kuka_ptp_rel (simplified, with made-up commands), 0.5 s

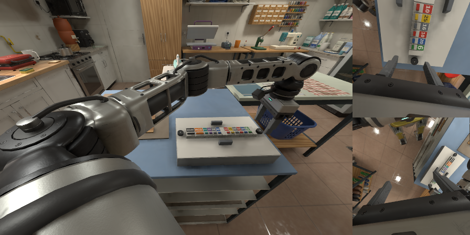R joints 159 17 -106 85 -26 104 -114, 279 -42 443, 0 0 -100, 0 100 0, 110. L joints 92 14 -85 57 88 -95 -3, 568 91 123, 1 0 -100, 73 69 1, 67. Torso joints 451. Base. Head 48 39. Camera 97 63 426, 52 58 -63, 74 -67 0

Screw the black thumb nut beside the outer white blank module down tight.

R: PTP_REL {A1 0.01, A2 0.15, A3 -0.02, A4 0.23, A5 -0.02, A6 -0.11, A7 0.02}
L: PTP_REL {A1 1.34, A2 16.16, A3 3.31, A4 33.82, A5 4.82, A6 -4.46, A7 32.71}
L: GRIP(90.2)
